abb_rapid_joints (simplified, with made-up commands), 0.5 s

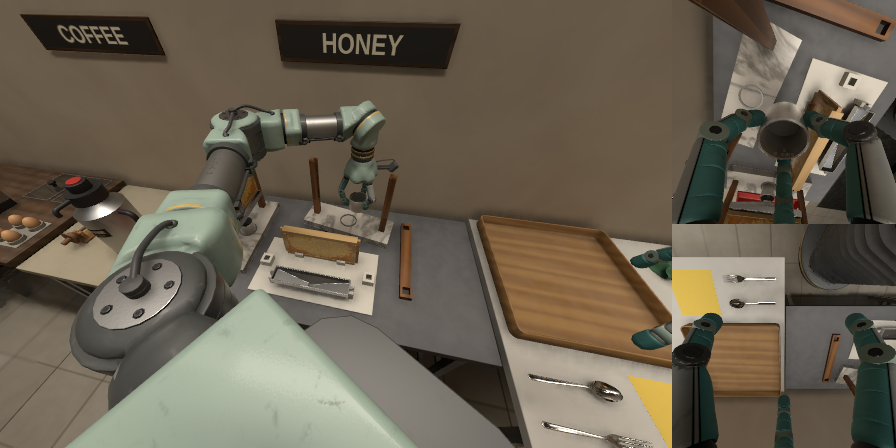R joints 114 43 -92 106 -111 122 113, 450 -205 398, 0 0 -100, 0 100 0, 142, tips 0 -82 147, 71 41 147, -71 41 147. L joints 89 53 -91 89 -124 106 -103, 530 352 213, 0 0 -100, -26 -96 0, 50, tips 0 33 147, 29 -16 148, -28 -16 148. Torso joints 421. Base. Head 41 47. Camera 86 54 676, 51 45 -73, 66 -75 0
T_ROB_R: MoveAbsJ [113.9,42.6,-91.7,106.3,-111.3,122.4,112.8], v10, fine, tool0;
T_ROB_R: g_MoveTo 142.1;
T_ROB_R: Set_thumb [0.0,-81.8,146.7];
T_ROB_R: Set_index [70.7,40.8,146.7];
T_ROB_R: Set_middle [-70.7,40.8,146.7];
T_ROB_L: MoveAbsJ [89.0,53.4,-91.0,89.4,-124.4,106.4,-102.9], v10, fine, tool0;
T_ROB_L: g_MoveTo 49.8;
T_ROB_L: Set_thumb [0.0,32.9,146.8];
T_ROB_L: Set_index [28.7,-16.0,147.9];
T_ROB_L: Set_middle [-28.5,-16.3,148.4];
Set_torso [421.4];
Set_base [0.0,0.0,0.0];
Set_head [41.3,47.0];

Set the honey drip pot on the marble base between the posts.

T_ROB_R: MoveAbsJ [114.0,42.6,-91.7,106.4,-111.3,122.4,112.9], v10, fine, tool0;
T_ROB_L: MoveAbsJ [82.1,48.3,-91.9,63.7,-120.7,96.7,-118.9], v300, fine, tool0;
T_ROB_L: g_MoveTo 34.8;
T_ROB_L: Set_thumb [0.0,24.3,144.2];
T_ROB_L: Set_index [13.1,-10.0,142.9];
T_ROB_L: Set_middle [-12.8,-9.8,143.4];
Set_base [0.1,-0.1,0.0];
